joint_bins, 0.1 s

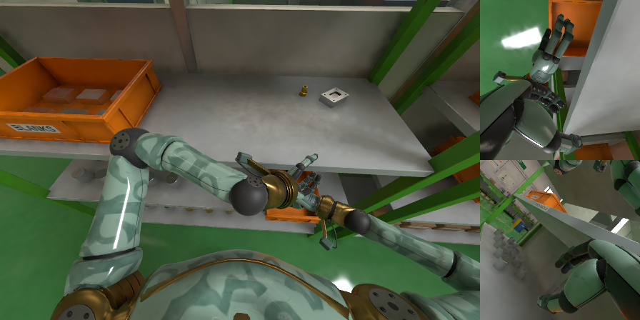R joints 43 85 105 133 14 -10 -129, 325 -103 279, 30 57 -77, 41 65 64, 45, tips 13 11 104, 18 68 105, 3 69 105. L joints 108 9 95 124 53 58 101, 329 -152 445, 70 -71 6, 23 31 92, 46, tips 13 -10 104, 18 -68 105, 4 -69 105. Torso joints 573. Camera 127 1 753, 57 4 -82, 6 -100 0

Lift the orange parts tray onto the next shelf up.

124 127 132 127 125 128 130 145 128 128 128 128 128 128 128 128 128 128 128 127 129 126 128 130 145 128 128 128 128 128 128 128 128 128 121
